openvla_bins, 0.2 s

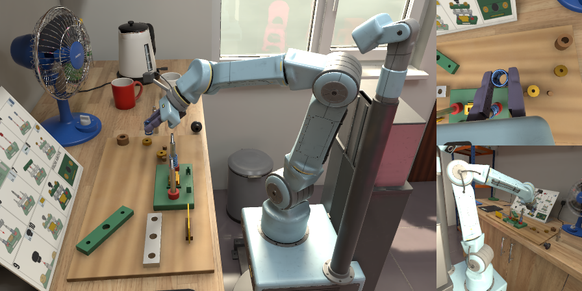R -185 -60 1028, -77 59 22, -18 -54 82, 21. Base. Camera 664, 1 -84 -54

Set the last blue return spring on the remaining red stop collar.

140 135 103 129 104 113 53 128 128 128
